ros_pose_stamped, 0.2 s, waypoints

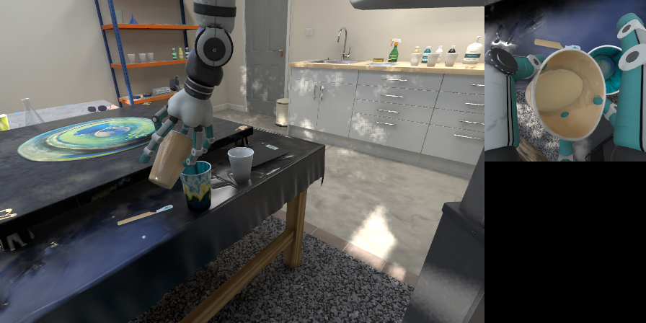R 419 -401 205, 42 -14 -90, -86 25 -45, 80, tips 0 -48 146, 89 -29 145, 28 39 146, -27 40 146, -89 -29 145. Camera 271 168 433, -1 -90 -43, -100 2 -3
pose: {position: {x: 0.4188, y: -0.4005, z: 0.2051}, orientation: {x: -0.581, y: 0.781, z: -0.188, w: 0.130}}
gripper: {position: 0.0800}
thumb: {thumb_x: 0.0000, thumb_y: -0.0476, thumb_z: 0.1461}
index: {index_x: 0.0894, index_y: -0.0287, index_z: 0.1455}
middle: {middle_x: 0.0279, middle_y: 0.0393, middle_z: 0.1464}
ring: {ring_x: -0.0273, ring_y: 0.0398, ring_z: 0.1465}
little: {little_x: -0.0887, little_y: -0.0293, little_z: 0.1452}

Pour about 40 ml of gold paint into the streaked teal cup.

pose: {position: {x: 0.4181, y: -0.4012, z: 0.2078}, orientation: {x: -0.581, y: 0.781, z: -0.188, w: 0.131}}
gripper: {position: 0.0650}
thumb: {thumb_x: 0.0000, thumb_y: -0.0231, thumb_z: 0.1388}
index: {index_x: 0.0891, index_y: -0.0285, index_z: 0.1456}
middle: {middle_x: 0.0147, middle_y: 0.0199, middle_z: 0.1408}
ring: {ring_x: -0.0141, ring_y: 0.0201, ring_z: 0.1402}
little: {little_x: -0.0891, little_y: -0.0292, little_z: 0.1449}
